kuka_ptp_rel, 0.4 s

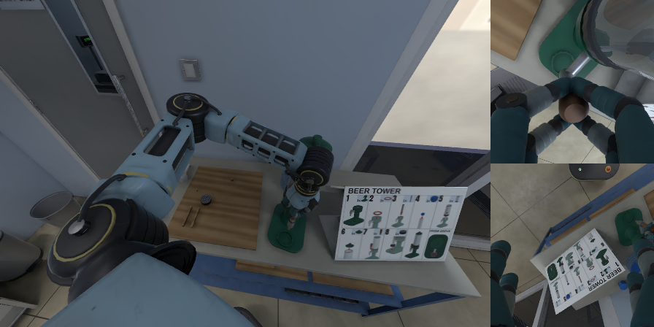R joints -13 147 51 88 -32 108 132, 365 -191 613, 0 0 -100, 0 100 0, 112, tips 19 -66 131, 19 66 131, -19 66 131, -19 -66 131. L joints 101 40 -106 115 -95 79 49, 440 123 244, 15 5 -99, 88 -46 11, 0, tips 19 4 129, 19 -6 129, -19 -5 129, -19 5 130. Torso joints 780. Base. Head 41 42. Camera 116 55 706, 55 49 -68, 66 -75 0

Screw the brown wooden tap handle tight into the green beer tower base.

R: PTP_REL {A1 -0.05, A2 0.05, A3 0.00, A4 -0.05, A5 0.00, A6 -0.01, A7 -0.02}
L: PTP_REL {A1 -0.63, A2 -0.04, A3 0.49, A4 -0.62, A5 0.08, A6 0.24, A7 11.61}
L: GRIP(4.4)
L: SET_thumb({thumb_x -0.5, thumb_y 27.8, thumb_z 12.6})
L: SET_index({index_x 0.0, index_y -34.3, index_z 19.6})
L: SET_middle({middle_x 0.0, middle_y -36.0, middle_z 20.4})
L: SET_ring({ring_x 0.0, ring_y 37.2, ring_z 20.5})
